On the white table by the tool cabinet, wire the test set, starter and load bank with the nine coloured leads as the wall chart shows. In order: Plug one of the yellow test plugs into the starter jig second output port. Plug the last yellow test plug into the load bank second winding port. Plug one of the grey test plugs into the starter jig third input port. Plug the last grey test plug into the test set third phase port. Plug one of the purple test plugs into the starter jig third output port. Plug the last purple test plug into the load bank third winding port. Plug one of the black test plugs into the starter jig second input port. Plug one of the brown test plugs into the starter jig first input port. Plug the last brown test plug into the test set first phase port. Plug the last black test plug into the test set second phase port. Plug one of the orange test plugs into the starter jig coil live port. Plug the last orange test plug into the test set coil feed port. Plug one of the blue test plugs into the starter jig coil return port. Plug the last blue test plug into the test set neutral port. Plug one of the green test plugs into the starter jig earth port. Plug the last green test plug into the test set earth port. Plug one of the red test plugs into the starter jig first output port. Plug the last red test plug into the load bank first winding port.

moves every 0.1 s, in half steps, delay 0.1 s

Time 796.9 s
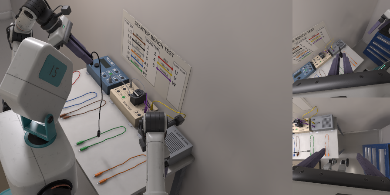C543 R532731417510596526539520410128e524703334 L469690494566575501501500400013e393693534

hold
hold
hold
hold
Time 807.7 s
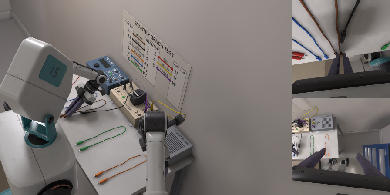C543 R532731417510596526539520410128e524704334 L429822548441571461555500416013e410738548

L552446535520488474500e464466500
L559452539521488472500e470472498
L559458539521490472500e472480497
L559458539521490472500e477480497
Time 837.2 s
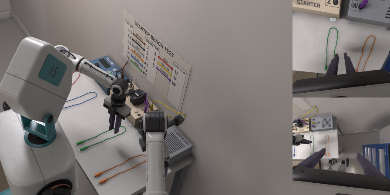C543 R532731417511596525539520410128e524703334 L492807507492599491577500436022e430726542

L492534395482520518500
L492532395483520516500
L492530404483520516500
L494526419484520519500
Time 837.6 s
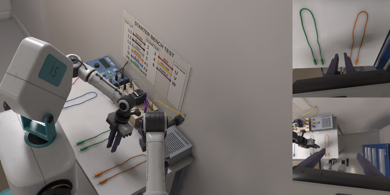C543 R532731417511596525539520410128e524703334 L491814484476595480566500425022e444733536

L496520437487518518500
L497514456488514514500e540520464
L499508475494508508500
L500502491496504503500
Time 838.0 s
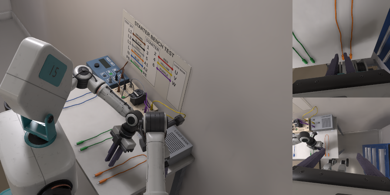C543 R532732416510596525539520410128e524704334 L490819469460588474555500417022e456740526

hold
hold
L500500500
L488500492497500505500
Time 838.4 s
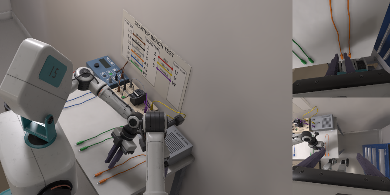C543 R532731417511596526539520410128e524704334 L490819469460588473554499416022e456740526

L470502480493498514500
L457508474487498522500
L454516472482500527500
L464524478482500527500
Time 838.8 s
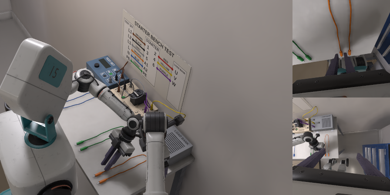C543 R532731416511596526539520410128e524704334 L484820465452582468555500416022e456744525

L479530487483498525500
L494530495487498521500
L498522499493500510500
L500512500498500504500
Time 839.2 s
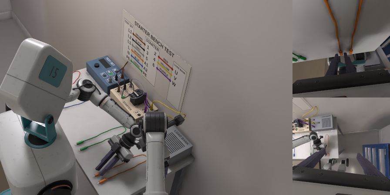C543 R532731417511596526539520410128e524704334 L479826462438567459556500417022e458754521

hold
L500502500500500500500
hold
L500500500500500500478
hold
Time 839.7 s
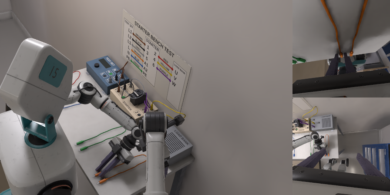C543 R532731417511596526539520410128e524704334 L479827462437565458556500417022e458756520

hold
hold
hold
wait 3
L500482500503500495500
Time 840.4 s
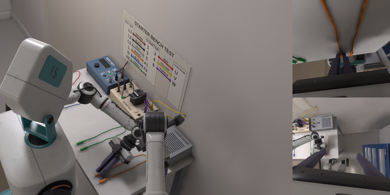C543 R532731417510596526539520410128e524704334 L479827462437566458556500417013e458756520

L500462500507502490500e494460517
L502438501510502485500e490440524
L504422500512504481500e487430525
L507408504514504476500e486420524
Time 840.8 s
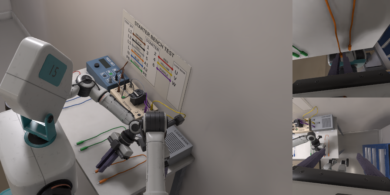C543 R532731417511596526539520410128e524703334 L479817462443573463555500416013e457748524

L510398507517504475500
L512394508517504475500
L512394508515504474500
L511392510515504474500e479418501
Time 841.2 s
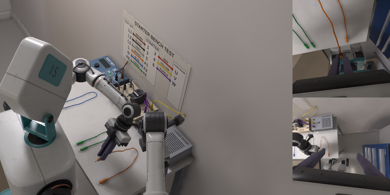C543 R532731417510596526539520410128e524703334 L482795463458587475552500415013e453730528

L512392511515504474500e474416498
L512392511515504474500e475422492
L510394512515504474500e473428491
L510394512515504474500e471430487
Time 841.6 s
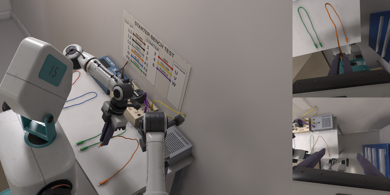C543 R532731416510596526539520410128e524703334 L485769466479597488549500413013e446709527

L510394512515504474500e470434485
L509396513515506474500e468440484
L509396513514506471500e465444485
L507396517514504471500e462448486
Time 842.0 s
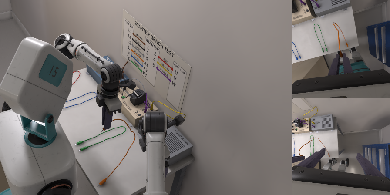C543 R532731416510596526539520410128e524703334 L486748468497600498546500411013e441698525

L504396520514504471500e457448483
L502398523514504471500e442442482
L500400527514504471500e438448485
L495402533514504471500e433456486
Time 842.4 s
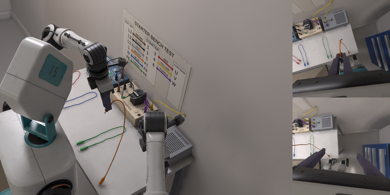C543 R532731417510596526539520410128e524703334 L487726473519598509543500410013e430686522

L490406538514504471500e428466491
L484412546514504471500e429480502
L475418554513504471500e432496515
L462434566513504471500
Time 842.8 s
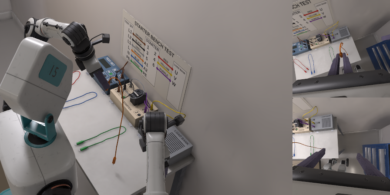C543 R532731416510596526539520410128e524703334 L484706482540590517540500409013e416679520

L453450575513502471500
L447462579513502471500
L442470580512504472500
L439478581512504472500
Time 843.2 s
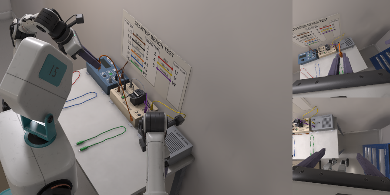C543 R532731417510596526539520410128e524703334 L474695498560577524538499407013e399686529

L438484583512504472500
L436488582513502471500
L436490582513502471500
L437494580512504472500
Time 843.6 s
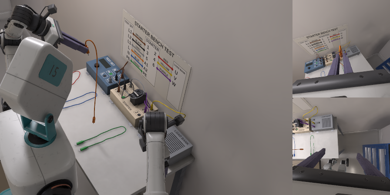C543 R532731417510596526539520410128e524703334 L460692516576559528535500406013e381704538

L439498577510504471500
L445500569510502471500
L452500556510502471500
L464502540508502475500
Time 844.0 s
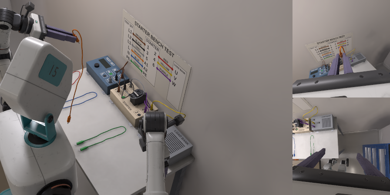C543 R532731417510596526539520410128e524703334 L447691532587539529532500405013e364728539

L475502528507502481500
L488500514
L497500505502500496500
hold
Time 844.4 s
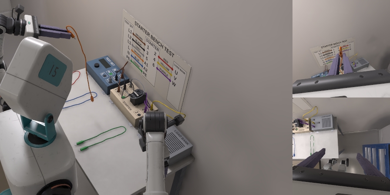C543 R532731417510596526539520410128e524703334 L443691537592527530531500405013e357742535

hold
hold
hold
hold
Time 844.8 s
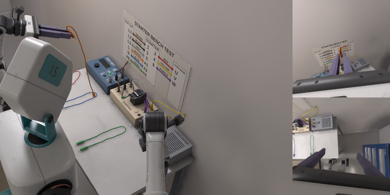C543 R532731417511596526539520410128e524703334 L443691537592527530531500405013e356742534

hold
hold
hold
hold
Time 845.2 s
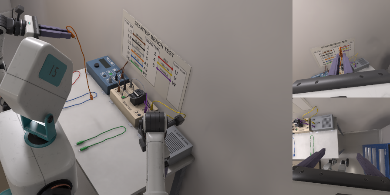C543 R532731417511596526539520410128e524703334 L443691537592527530531500405013e356742534

hold
hold
hold
hold
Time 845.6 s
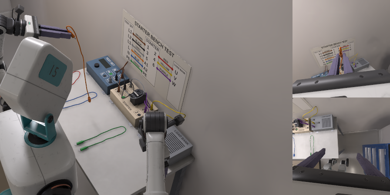C543 R532731417511596526539520410128e524703334 L443691537592527530531500405013e356742534

hold
hold
hold
hold
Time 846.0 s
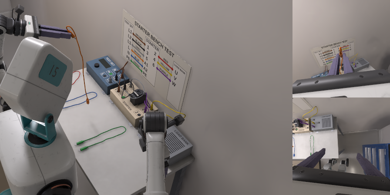C543 R532731417511596526539520410128e524703334 L443691537592527530531500405013e356742534

hold
hold
hold
hold
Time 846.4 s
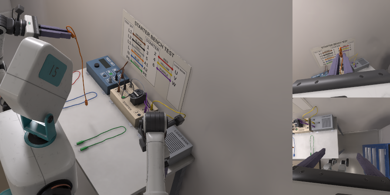C543 R532731417510596526539520410128e524703334 L443691537592527530531500405013e356742534

hold
hold
hold
hold
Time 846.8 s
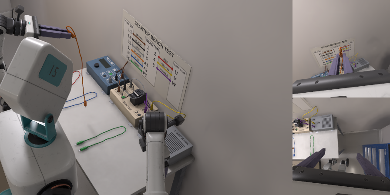C543 R532731417510596526539520410128e524703334 L443691537592527530531500405013e356742534

hold
hold
hold
hold
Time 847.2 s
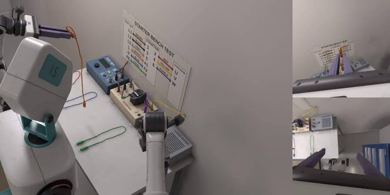C543 R532731417510596526539520410128e524703334 L443691537592527530531500405013e356742534

hold
hold
hold
hold
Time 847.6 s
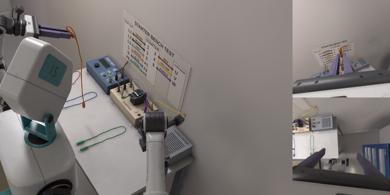C543 R532731417511596526539520410128e524703334 L443691537592527530531500405013e356742534

hold
hold
hold
hold
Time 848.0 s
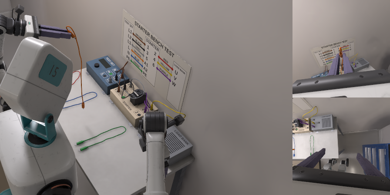C543 R532731417511596526539520410128e524703334 L443691537592527530531500405013e356742534

hold
hold
hold
hold
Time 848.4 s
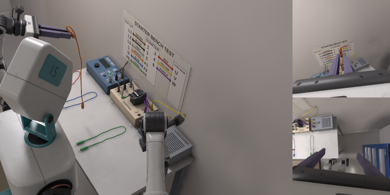C543 R532731417511596526539520410128e524703334 L443691537592527530531500405013e356742534

hold
hold
hold
hold
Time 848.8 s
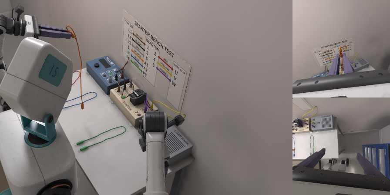C543 R532731417511596526539520410128e524703334 L443691537592527530531500405013e356742534

hold
hold
hold
hold
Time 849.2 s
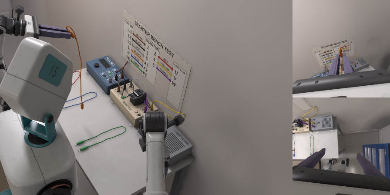C543 R532731417510596526539520410128e524703334 L443691537592527530531500405013e356742534

L502520501496502507500
L506542501495502515500
L512562504494500517500
L516578508494498517500
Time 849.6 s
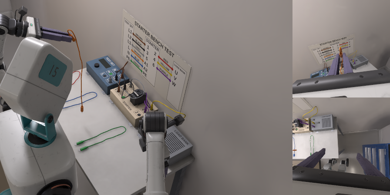C543 R532731417511596526539520410128e524703334 L444697537590534528530500405013e356743534

L522592513494500517500
L530600520496500516500
L540602527496500516500e483528480
L547598531495500515500e490518488
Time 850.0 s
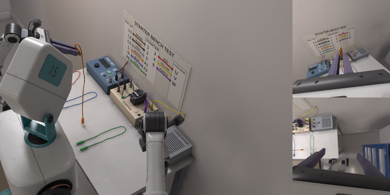C543 R532731417511596526539520410128e524703334 L449718541585545528531500405013e352749530

L555588537495500513500
L562580542495500513500
L570570549496500512500
L576564554496498512500
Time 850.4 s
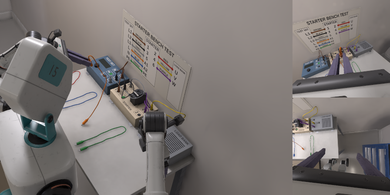C543 R532731416511596526539520410128e524703334 L464739551579556524530500405013e352747530

L579556556496498512500
L581550557497500510500
L582548559498500508500
L580548558498498508500
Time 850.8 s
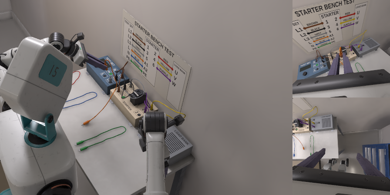C543 R532731417511596526539520410128e524703334 L479749561574563523530499405013e359739536

L580550558498498508500
L581552557498500508500
L579556556498500508500e581466525
L578558555499498506500
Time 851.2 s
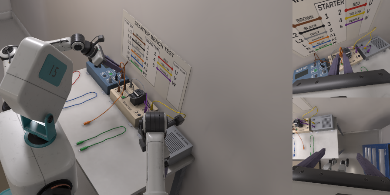C543 R532731417511596526539520410128e524703334 L496761573570568521530499404013e375732544

L576560554500498504500
L571570549499500506500
L562580545499500506500
L554588536500498504500
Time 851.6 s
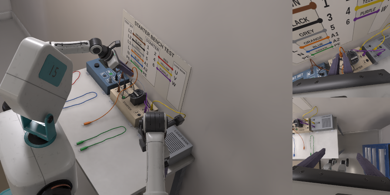C543 R532731417511596526539520410128e524703334 L511776584566572520530500404013e393728548

L534590522500498504500e553518502
L515586510e533516501
L505570503499500502500
L502556501
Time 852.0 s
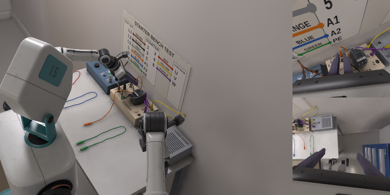C543 R532731416511596526539520410128e524703334 L517796588563575520530500405013e405732548

L503538499499500502500
L503526499499500502500
L500516500
L500514500
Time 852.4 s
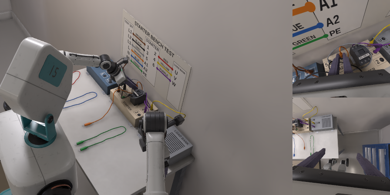C543 R532731416511596526539520410128e524703334 L517804588563575520530500405013e407735548

L500516500499500502500
L498518499
L498520499
hold
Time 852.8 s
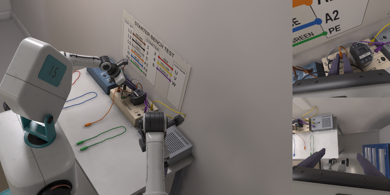C543 R532731416511596526539520410128e524703334 L517806588563575520530500405013e408736548

hold
hold
L497526501497500505500
L496538500496500507500
L491548500497500510500
